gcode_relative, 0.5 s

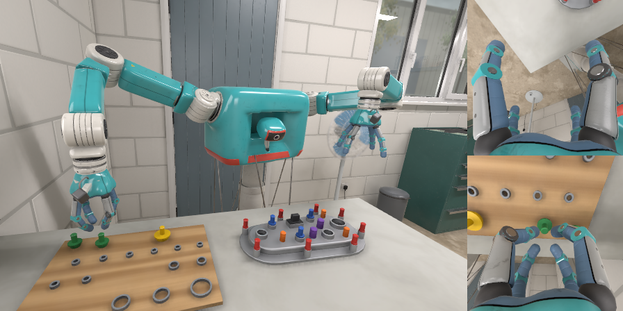R 270 -624 955, 0 0 -100, -83 -55 1, 26, tips 0 -20 123, 20 0 123, 0 20 123, -20 0 123. L 412 122 1092, 0 0 -100, 0 -100 0, 126, tips 0 73 123, 73 0 123, 0 -73 123, -73 0 123. Base. Camera 812 -593 1253, -83 49 -27, 50 86 4

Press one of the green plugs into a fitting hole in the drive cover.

T1 G91 G1 X-1.0 Y0.5 Z-21.9 A0.0 B0.0 C0.0 S22.0
T1 M100 (thumb) 0.0 3.7 -0.2
T1 M100 (index) -3.4 0.0 -0.7
T1 M100 (middle) 0.0 -3.6 0.0
T1 M100 (ring) 4.0 0.0 -0.1
